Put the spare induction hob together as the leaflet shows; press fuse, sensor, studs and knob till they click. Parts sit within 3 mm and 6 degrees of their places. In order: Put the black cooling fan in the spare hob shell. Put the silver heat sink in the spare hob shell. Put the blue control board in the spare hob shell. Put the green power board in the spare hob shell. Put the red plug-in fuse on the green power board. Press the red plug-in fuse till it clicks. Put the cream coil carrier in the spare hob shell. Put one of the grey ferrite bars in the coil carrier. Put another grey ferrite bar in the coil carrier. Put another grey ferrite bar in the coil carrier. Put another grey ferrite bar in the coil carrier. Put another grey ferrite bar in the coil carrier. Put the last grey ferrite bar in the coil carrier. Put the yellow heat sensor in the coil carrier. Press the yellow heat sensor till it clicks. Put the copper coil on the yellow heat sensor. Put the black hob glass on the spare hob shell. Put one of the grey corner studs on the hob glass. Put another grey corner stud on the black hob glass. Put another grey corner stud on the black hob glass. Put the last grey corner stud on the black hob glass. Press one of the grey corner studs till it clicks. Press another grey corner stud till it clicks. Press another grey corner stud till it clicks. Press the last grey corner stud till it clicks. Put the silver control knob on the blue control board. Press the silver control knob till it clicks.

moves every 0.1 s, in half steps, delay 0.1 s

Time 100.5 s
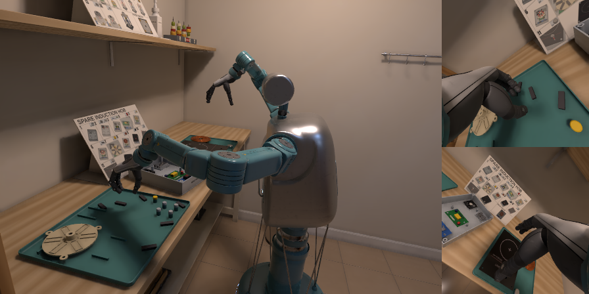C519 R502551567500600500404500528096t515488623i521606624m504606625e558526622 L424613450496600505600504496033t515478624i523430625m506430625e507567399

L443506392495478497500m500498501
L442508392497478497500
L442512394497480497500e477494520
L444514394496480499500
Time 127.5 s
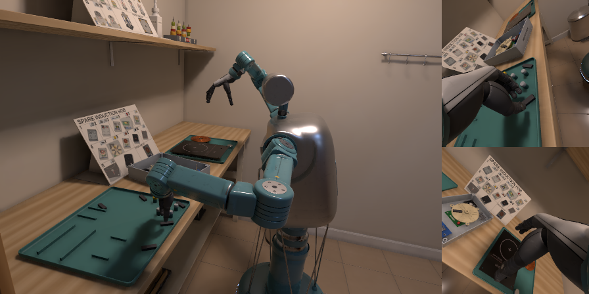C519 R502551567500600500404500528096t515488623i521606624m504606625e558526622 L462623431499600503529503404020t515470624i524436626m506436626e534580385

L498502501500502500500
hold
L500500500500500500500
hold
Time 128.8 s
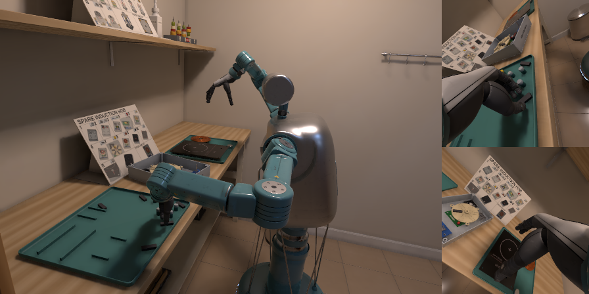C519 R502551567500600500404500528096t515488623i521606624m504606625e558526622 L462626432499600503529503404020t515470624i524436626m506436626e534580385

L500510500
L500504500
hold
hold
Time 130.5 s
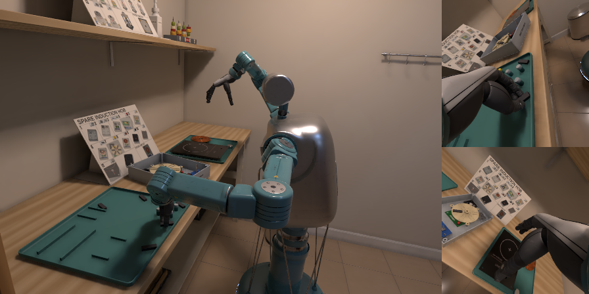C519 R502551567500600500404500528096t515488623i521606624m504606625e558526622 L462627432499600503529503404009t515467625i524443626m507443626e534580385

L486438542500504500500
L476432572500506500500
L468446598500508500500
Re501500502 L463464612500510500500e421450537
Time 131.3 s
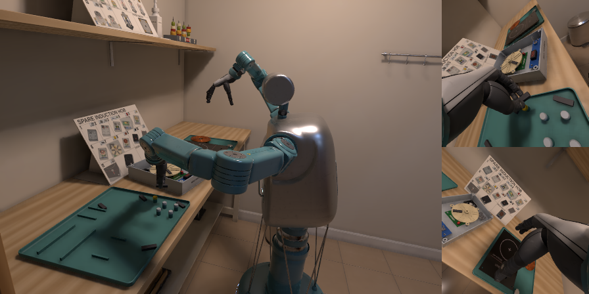C519 R502551567500600500404500528096t515488623i521606624m504606625e558526622 L449611472500600502518502402009t515467625i524443626m507443625e505564401

L460500621501510502500e424468586
L462500621501510502500e430476593
L461504619502508499500e435488600
L460508619503508501500e442498604
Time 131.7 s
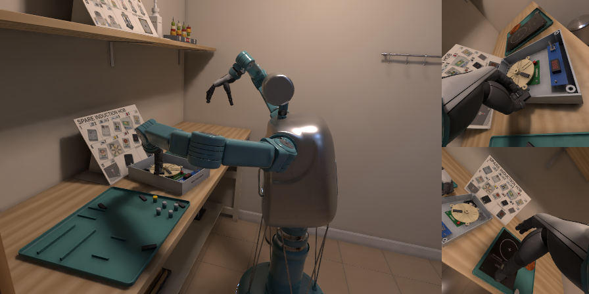C519 R502551567500600500404500528096t515488623i521606624m504606625e558526622 L441611498501600502511502401009t516467625i524443626m507443625e490559421

L461512619501510502500e450506610
L465516611501510502500e458516609
L470522587501506502500e472520590
L480524558501504502500
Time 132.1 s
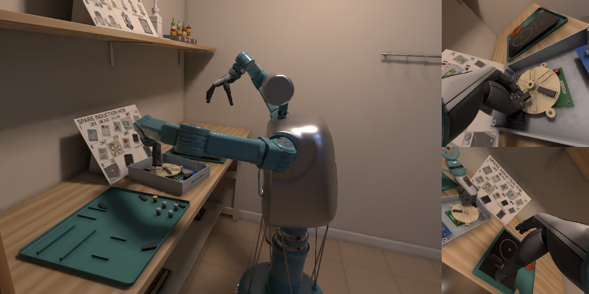C519 R502551568500600500404500528096t515488623i521606624m504606625e558526622 L434615521500600502505502400009t516467625i524443626m507443625e481561444

L489520531
L493516513
L497510503
L500506500
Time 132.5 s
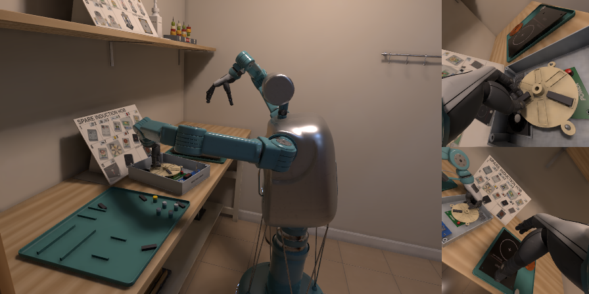C519 R502551567500600500404500528096t515488623i521606624m504606625e558526622 L432618526500600502504502400009t516467625i524443626m507443625e479564449

hold
hold
hold
L499502496
L499504496501498497500
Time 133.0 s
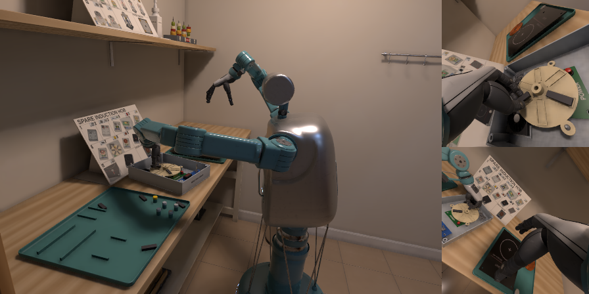C519 R502551567500600500404500528096t515488623i521606624m504606625e558526622 L432618525500600503504503400009t516467625i524443626m507443625e479564449

L501504496
L499504498
hold
L501502502
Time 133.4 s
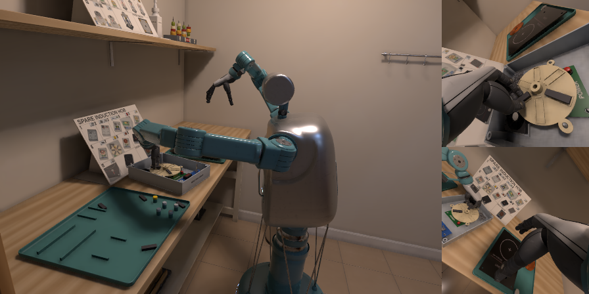C519 R502551567500600500404500528096t515488623i521606624m504606625e558526622 L432619525501600503505503400009t516467625i524443626m507443625e479565448

L501504502
L500506500
L501504502
L499502504
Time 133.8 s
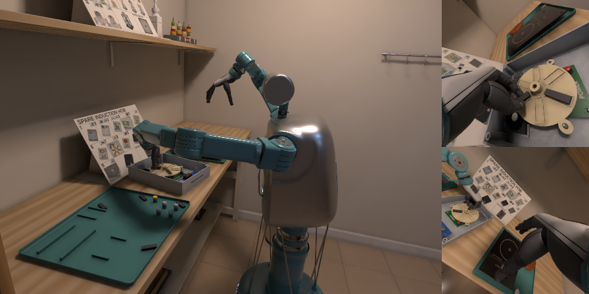C519 R502551567500600500404500528096t515488623i521606624m504606625e558526622 L432620525501600503505503400009t516467625i524443626m507443625e479565449

hold
L500500500
hold
hold
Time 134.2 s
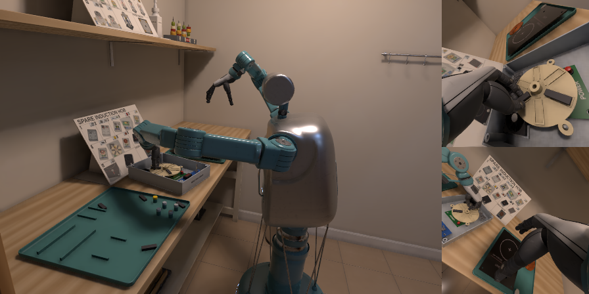C519 R502551567500600500404500528096t515488623i521606624m504606625e558526622 L432620525501600503505503400009t516467625i524443626m507443625e479566449

hold
Lt500496499i500502499m500502500
Lt499500500i500501500m500501500
Lt500501500i500499500m500499500
Lt500502500i500498500m500498499
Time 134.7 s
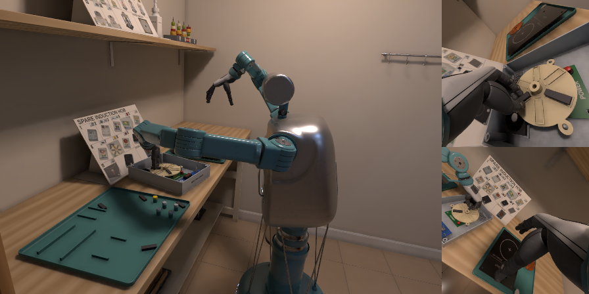C519 R502551567500600500404500528096t515488623i521606624m504606625e558526622 L432620525501600503505503400011t515468625i524443626m507442626e479566449

Lt500502500i500497500m500497500
Lt500503500i500497500m500497500
Li500494500m500496500
Lt500500499i500496500
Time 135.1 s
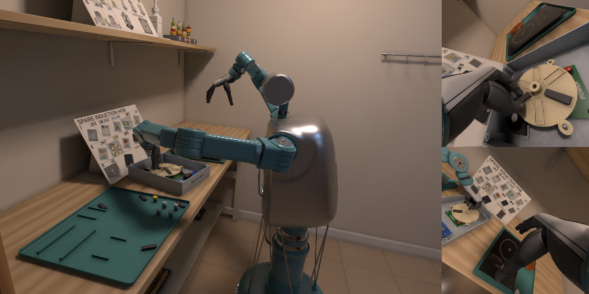C519 R502551567500600500404500528096t515488623i521606624m504606625e558526622 L432620525501600503505503400017t515471625i524439626m507439625e479566449

hold
Li500500499
Lm499500500
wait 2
L502482487t500503500i500496500m500497500
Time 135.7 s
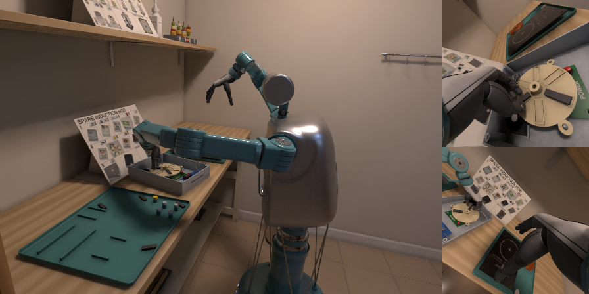C519 R502551567500600500404500528096t515488623i521606624m504606625e558526622 L432620525501600503505503400018t515470624i524437625m506437625e479566449

L506464467498498501500
L513460433500496500500e519470433
L520470402500494500500e531474405
L523480384500492500500e537484396
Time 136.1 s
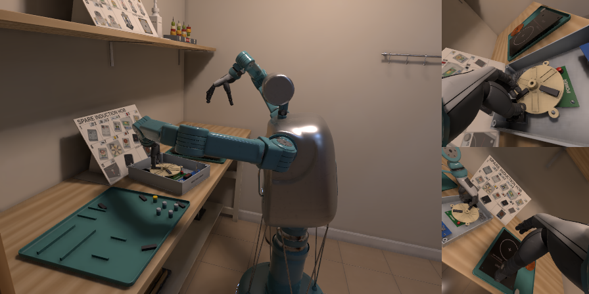C519 R502551568500600500404500528096t515488623i521606624m504606625e558526622 L434614515500600503507503400024t515473624i524433625m506434625e481562441

L523486380499492498500
L523494380499494498500
L523498380500494500500
L523498378500492500500e558514417
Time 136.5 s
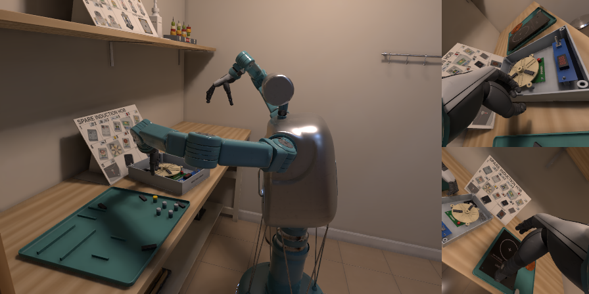C519 R502551567500600500404500528096t515488623i521606624m504606625e558526622 L439611489500600503512503401024t515473624i524433625m506434625e491561419

L521500378497492499500e561512427
L522500380497492499500e561518435
L523500380499492498500e563524441
L523500380499492498500
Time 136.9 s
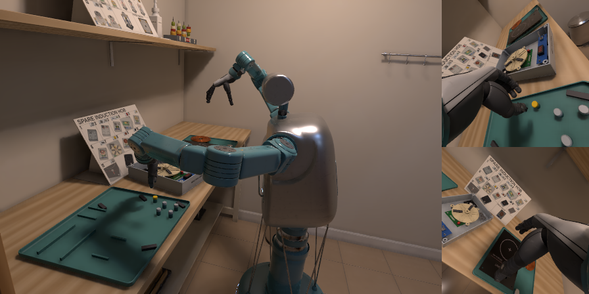C519 R502551567500600500404500528096t515488623i521606624m504606625e558526622 L445611460500600503519503402024t515473624i524433625m506434625e508566399

L523500380500494500500
L522502380498494501500
L522504380497492499500
L522506380497492499500
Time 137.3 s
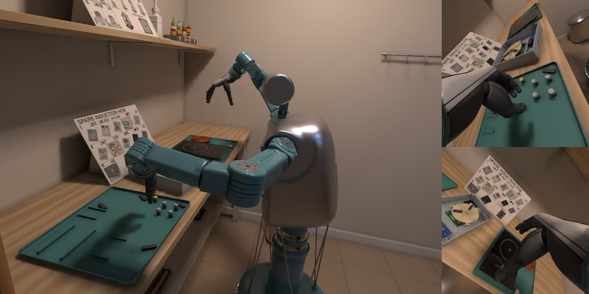C519 R502551567500600500404500528096t515488623i521606624m504606625e558526622 L449611433499600503525503403024t515473624i524433625m506434625e520572390

L523512380500492500500
L521522385500492500500
L520534395497494499500
L515538426497496499500
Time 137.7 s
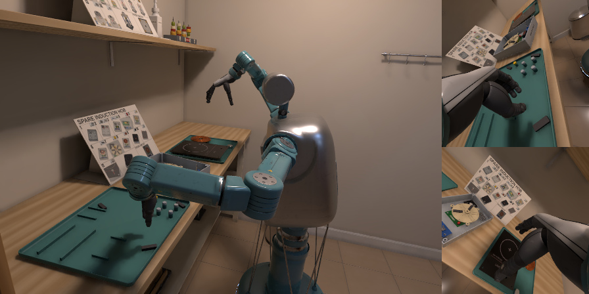C519 R502551567500600500404500528096t515488623i521606624m504606625e558526622 L454615411499600503530503405024t515473624i524433625m506434625e527576387

L507538456
L502528479500498500500
L502518493
L501510497
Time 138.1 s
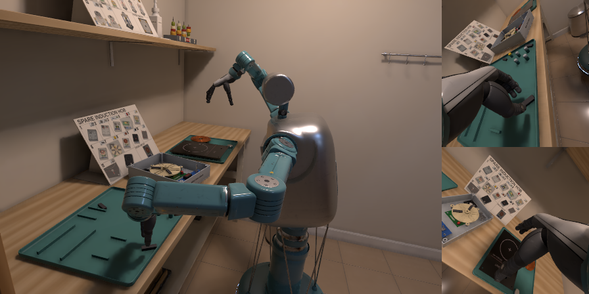C519 R502551567500600500404500528096t515488623i521606624m504606625e558526622 L455622403499600503531503405024t515473624i524433625m506434625e529577386

L500506500
hold
hold
hold
L496504501
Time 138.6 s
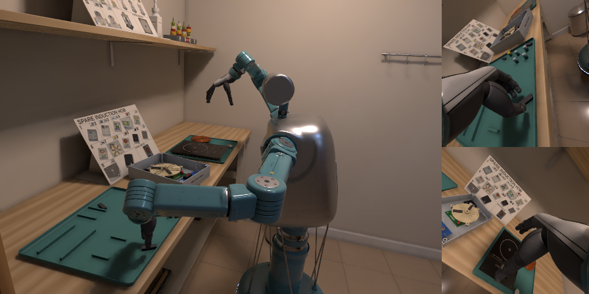C519 R502551567500600500404500528096t515488623i521606624m504606625e558526622 L455623402499600503531503405024t515473624i524433625m506434625e529577386

L496508501
L498512501
L500512500
L500516500
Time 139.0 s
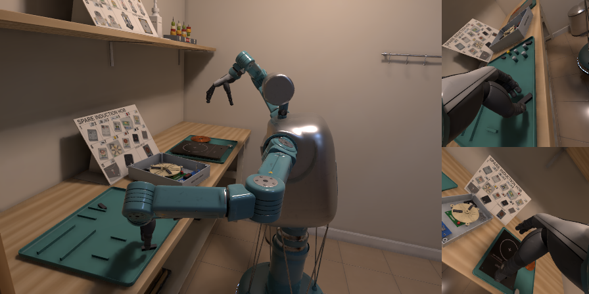C519 R502551567500600500404500528096t515488623i521606624m504606625e558526622 L455625403500600503531503405024t515473624i524433625m506434625e529577387

L500518500
L500516500
L500510500
hold
